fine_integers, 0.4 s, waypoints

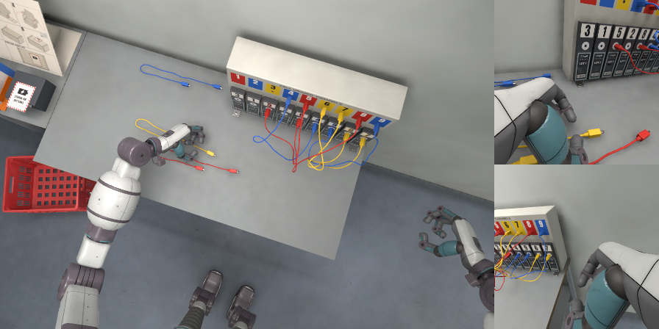R 651 -403 262, -9 59 -80, 100 5 -7, 13, tips 24 35 133, 26 82 135, 9 55 93. L 618 337 29, 2 -60 -80, -100 -2 0, 14, tips 24 -34 133, 26 -82 136, 9 -54 93. Base. Camera 463 57 1286, 14 7 -99, 43 -90 -1
65144,-40281,26250,-18013,-18529,-5231,1294,2441,3480,13313,2572,8178,13510,878,5451,9299,61809,33746,2873,18810,-18363,6225,1366,2417,-3429,13342,2596,-8229,13561,870,-5441,9289,0,0,0

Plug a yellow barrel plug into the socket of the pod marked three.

65140,-40265,26267,-18016,-18528,-5229,1306,2449,3486,13313,2530,8251,13487,798,5418,9285,62078,30844,1618,18475,-18617,6118,1367,2396,-3369,13336,2549,-8235,13533,872,-5395,9210,7,0,3
